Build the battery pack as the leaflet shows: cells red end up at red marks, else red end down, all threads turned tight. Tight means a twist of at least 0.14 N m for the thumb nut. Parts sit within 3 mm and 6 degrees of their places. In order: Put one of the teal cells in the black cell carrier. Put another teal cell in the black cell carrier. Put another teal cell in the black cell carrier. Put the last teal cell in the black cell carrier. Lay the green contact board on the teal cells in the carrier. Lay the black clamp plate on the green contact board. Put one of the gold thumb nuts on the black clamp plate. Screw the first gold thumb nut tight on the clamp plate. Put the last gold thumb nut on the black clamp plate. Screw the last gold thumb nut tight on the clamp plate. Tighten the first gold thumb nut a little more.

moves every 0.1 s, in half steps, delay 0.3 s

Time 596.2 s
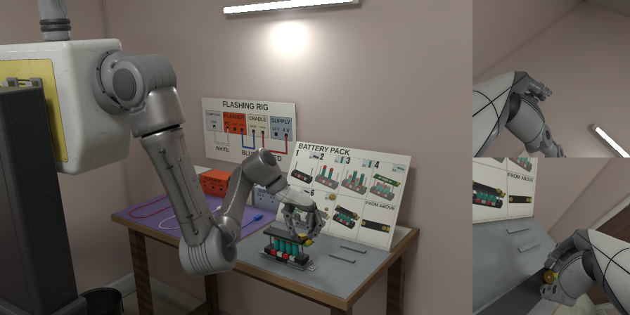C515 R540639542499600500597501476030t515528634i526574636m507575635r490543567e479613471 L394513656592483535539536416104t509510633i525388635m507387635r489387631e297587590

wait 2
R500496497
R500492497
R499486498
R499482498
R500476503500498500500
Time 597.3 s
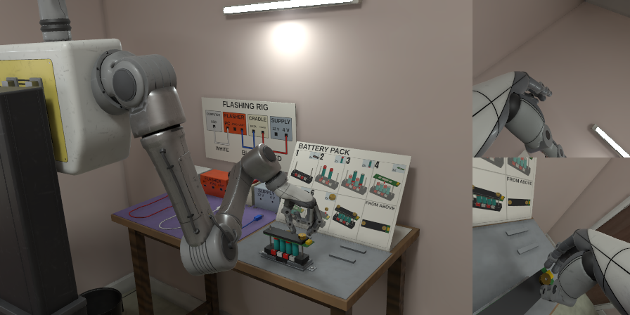C515 R540635543499600500597501477029t515528634i526574636m507573635r489543571e480613472 L394513656592483535539536416104t509510633i525388635m507387635r489387631e297587590

R493512572500444500500
R494522576502440499500
R494530579503438500500
R494536579503438500500
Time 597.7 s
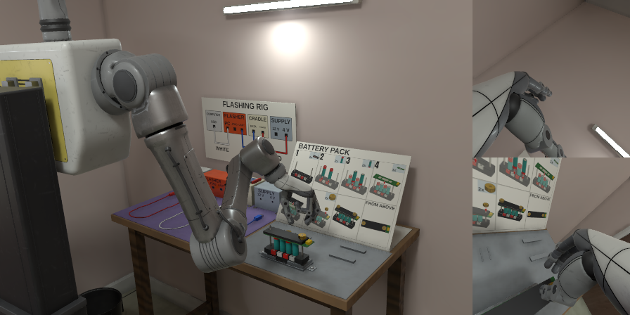C515 R539632552500600499600500499029t515528634i526574636m507573635r489543571e486611473 L394513656592483535539536416104t509510633i525388635m507387635r489387631e297587590

R494538579503438500500e549478509
R492542578504440502500e551476515
R492546578504440502500
R494546574503442500500
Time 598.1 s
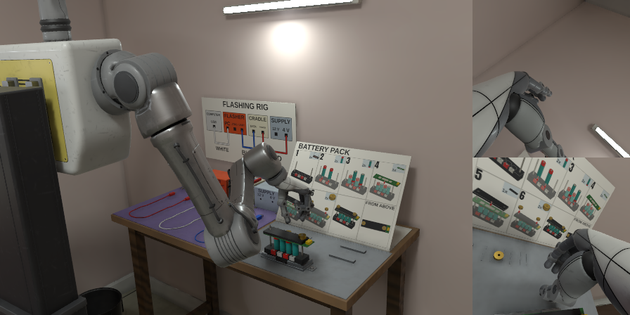C515 R538638569500600499591500542029t515528634i526574636m507573635r489543571e494608474 L394513656592483535539536416104t509510633i525388635m507387635r489387631e297587590

R495544564503450500500
R496538548504462502500
R496530532504474502500
R499518516503486500500
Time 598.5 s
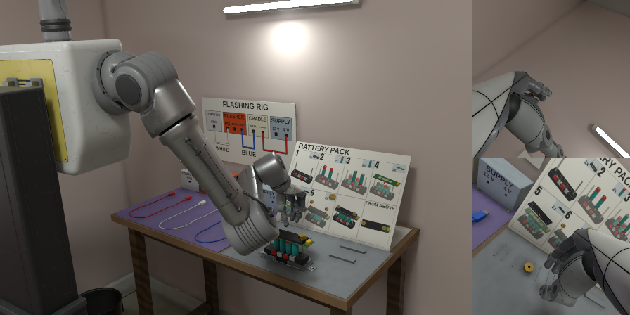C515 R536648585500600499564501577029t515528634i526573636m507573635r489543571e504603479 L394513656592483535539536416104t509510633i525388635m507387635r489387631e297587590

hold
hold
R499502496
R498512497
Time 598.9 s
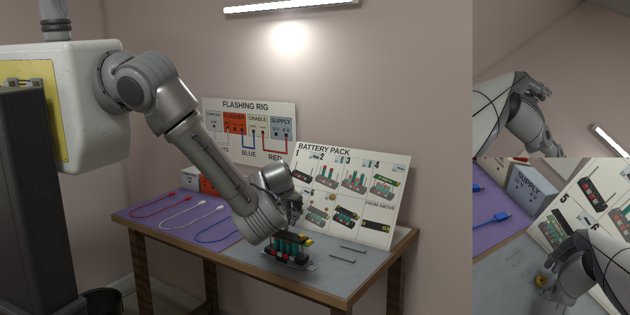C515 R536654594500600499547501588029t515528634i526573636m507573635r489543571e508600484 L394513656592483535539536416104t509510633i525388635m507387635r489387631e297587590

R498524497
R499526498
R499524498
R499514498
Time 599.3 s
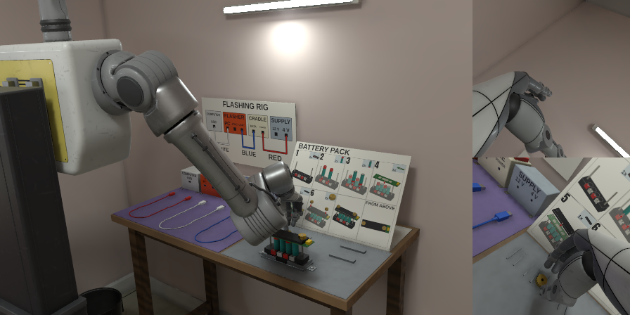C515 R535656593500600500547500588029t515528634i526573636m507573635r489543571e507600484 L394513656592483535539536416104t509510633i525388635m507387635r489387631e297587590

hold
R499504496500500500500
hold
hold
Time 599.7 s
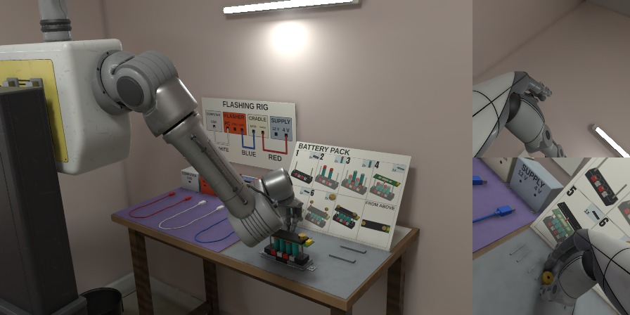C515 R535660594500600500547500588029t515528634i525573635m507573635r489543571e506601485 L394513656592483535539536416104t509510633i525388635m507387635r489387631e297587590

R499502496
R499500496
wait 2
Rt501504500i500496500m500497500
R500500497t501505500i500495500m500495500
Rt501505500i500494500
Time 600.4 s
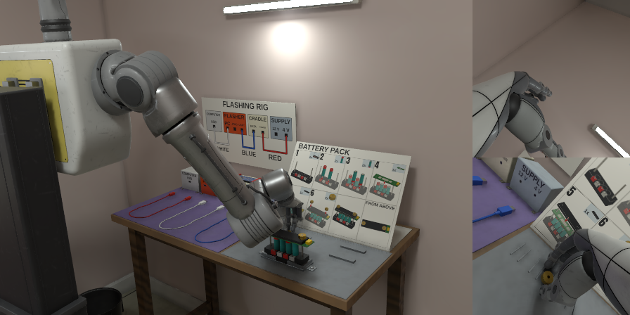C515 R535660593500600501547499588029t515528634i525574636m507573635r489543571e506601484 L394513656592483535539536416104t509510633i525388635m507387635r489387631e297587590

Rt501504500i500493499m500495500
R499500496t501504500i500493499m500495500
Rt501504500i500493499m500495500
Rt500500499i500499500m500499500
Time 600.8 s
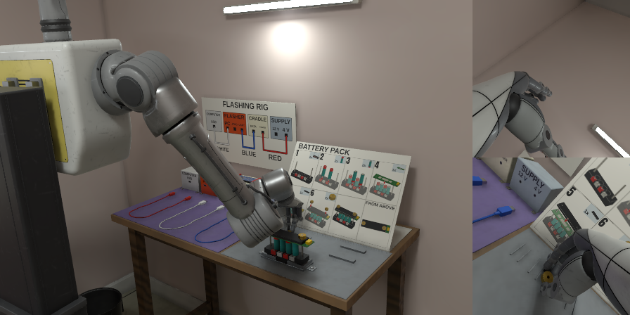C515 R535660594500600501547499588021t516533634i526571636m507568635r489543571e506601485 L394513656592483535539536416104t509510633i525388635m507387635r489387631e297587590

Rt500506498i499498499m500498498
Rt501512496i499496498m499495497r500500497
Rt501515496i499494498m499493497
R500494497500496500500t501514496r500500497
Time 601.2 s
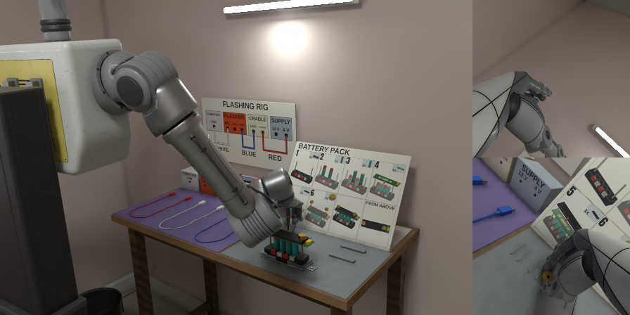C515 R535660593500600500547500588016t516534634i526566636m507566636r489543571e506601484 L394513656592483535539536416104t509510633i525388635m507387635r489387631e297587590

R498486494500488500500t501512497i499493498r500500497
R496476491500478500500t501512497r500500497
R493472488500466500500t501512497r500500497
R493472483501454502500t501512496r500501497
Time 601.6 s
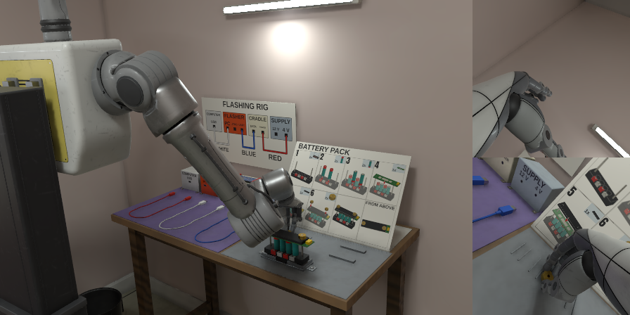C515 R535660593500600500545500589013t516536634i526566635m506565635r489543568e506601484 L394513656592483535539536416104t509510633i525388635m507387635r489387631e297587590

R493472480500446503500t501513496r500501497
R492470479500442503500t500513496r500501497
R490470480500440503500t500512496r500501498
R490472480500440503500t500512496
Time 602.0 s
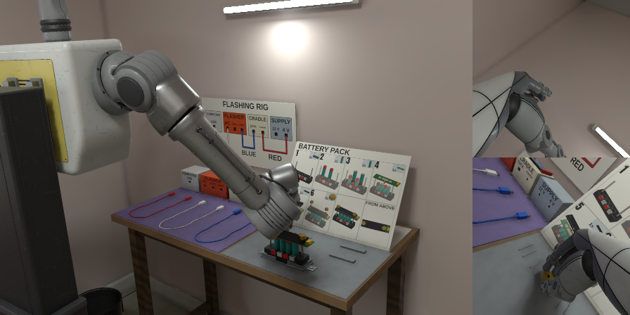C515 R534655590500600500519500598013t516536634i526566635m506565635r489544564e515594480 L394513656592483535539536416104t509510633i525388635m507387635r489387631e297587590

R490472480500440503500t500512496r500502499
R492474479500440503500t500512496
R491474477500440503500t500512496
R489476478500440503500t500512496
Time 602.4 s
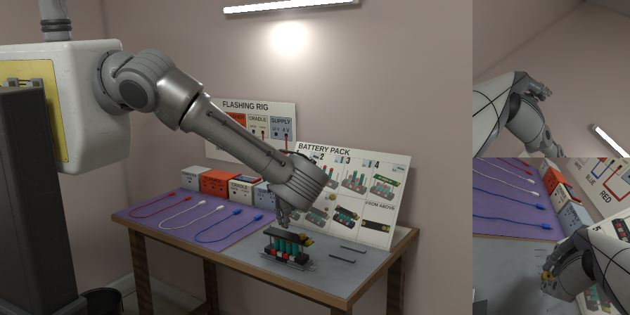C515 R532649587500600500476500597013t516536634i526566635m506565635r489545561e530579478 L394513656592483535539536416104t509510633i525388635m507387635r489387631e297587590

R489476481500440503500t500512496
R489476481500440503500t500512496
R490476480498440501500t500512496
R490478480498440501500t500512496i498493498
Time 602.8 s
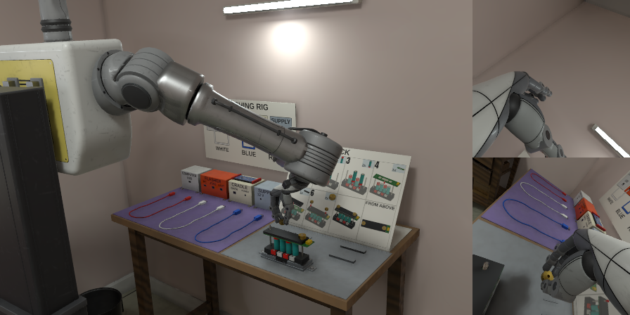C515 R530645582500600500438500578013t516536634i526566635m506565635r489546560e538566481 L394513656592483535539536416104t509510633i525388635m507387635r489387631e297587590

R489478481497440502500t500512497
R487480479497440502500t500512497
R489480481498440501500t500512496
R489482481498440501500t500513496m500495498
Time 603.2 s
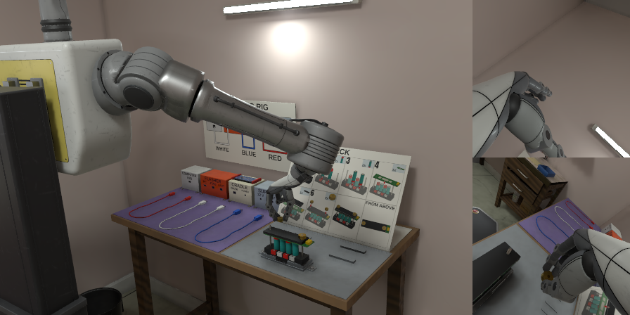C515 R528640578500600500411500545013t516536634i526566635m506565635r489546560e540562487 L394513656592483535539536416104t509510633i525388635m507387635r489387631e297587590

R487482479498438501500t499513496
R490480480497438500500t499513496
R490482480497440500500t499512496e500484540
R489484481498440501500t499512496e498484538
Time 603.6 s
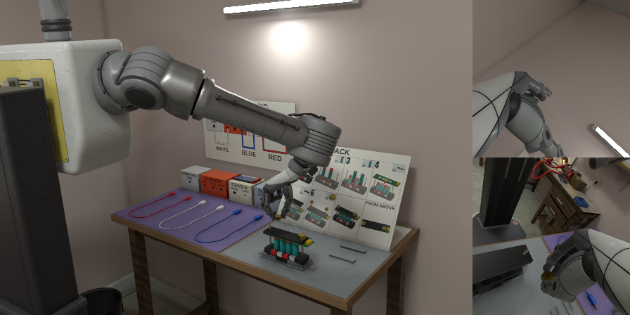C515 R526637574500600500400500503013t516536634i525566635m506565635r489546560e541560494 L394513656592483535539536416104t509510633i525388635m507387635r489387631e297587590

R487484479498440501500t499512496
R487484479499440498500t499513496
R489486478499440498500t499512496
R490488480498440501500t499512496
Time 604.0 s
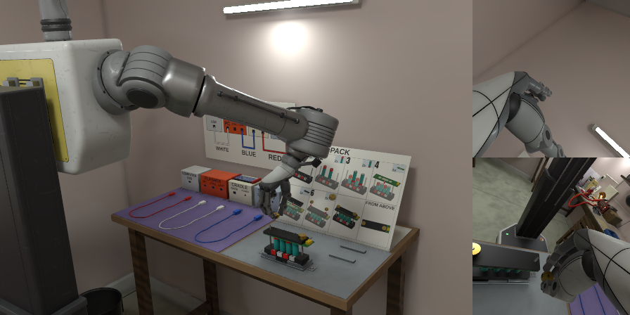C515 R524634570499600500408499460014t516536634i525566635m506565635r489546560e541557501 L394513656592483535539536416104t509510633i525388635m507387635r489387631e297587589

R489488481498440501500t499512496e502478530
R487490479499440498500t498512496e506464532
R490492480499440498500t498512496e508456534
R490496480498444501500t498512496e505466526
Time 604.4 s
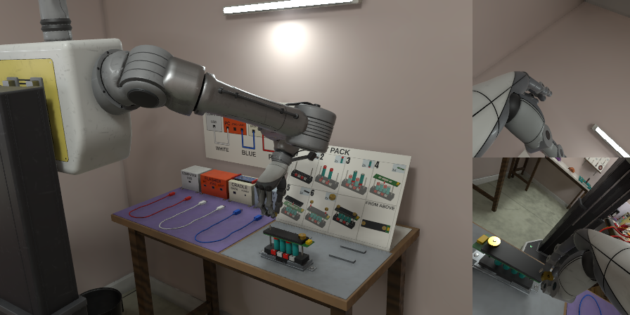C515 R521631566499600500434499425014t516536634i525566635m506565635r489546560e541556505 L394513656592483535539536416104t509510633i525388635m507387635r489387631e297587589

R491502482498452501500t498512496e500482520
R492508486500462500500t498512496e499488518
R496512491500474500500t498512496e497492520
R498512494500486500500t498512497e498494514
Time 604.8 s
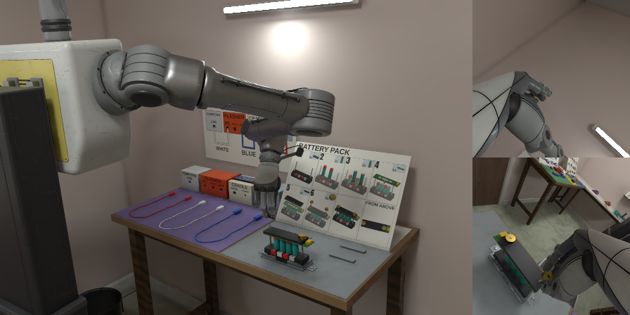C515 R519630562500600500470499405014t516536634i525566635m506565635r489546560e542548510 L394513656592483535539536416104t509510633i525388635m507387635r489387631e297587590

Rt498512497
R498500497t498512496
Rt498513496
Rt497513496
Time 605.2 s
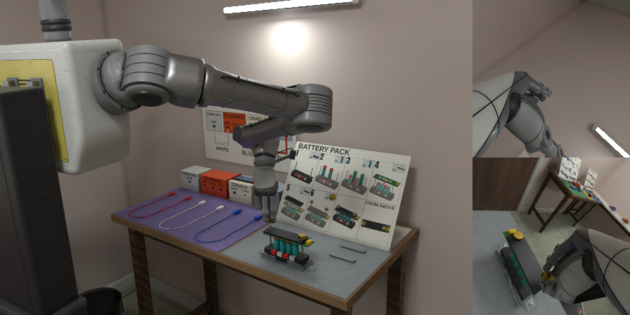C515 R519633561500600499487499401014t516536634i525566635m506565635r489546560e542545513 L394513656592483535539536416104t509510633i525388635m507387635r489387631e297587590

Rt497512496
Rt497512496
R497504500t497512496
R497508500498500501500t497512496
R497510500t497512496
R499510498t497512496m501495498
